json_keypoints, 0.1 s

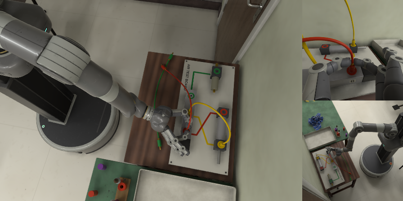R 797 -115 87, 96 -13 -24, -13 -99 0, 3, tips 0 -15 156, 30 95 176, 0 11 158, -30 97 175. Camera 715 -340 1008, -11 33 -94, 97 23 -3
{"arm": {"points": [681.3, -99.5, 115.6, 798.3, -103.2, 87.1, 795.3, -126.2, 87.1], "thumb": [0.0, -15.4, 156.3], "index": [30.3, 95.4, 176.3], "middle": [0.0, 11.1, 158.5], "ring": [-30.3, 97.0, 175.4]}}

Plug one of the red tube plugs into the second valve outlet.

{"arm": {"points": [680.4, -99.6, 112.1, 797.2, -104.7, 83.1, 794.6, -124.6, 83.1], "thumb": [0.0, 1.0, 147.2], "index": [30.3, 95.3, 176.4], "middle": [0.0, -14.2, 141.2], "ring": [-30.3, 94.8, 176.5]}}
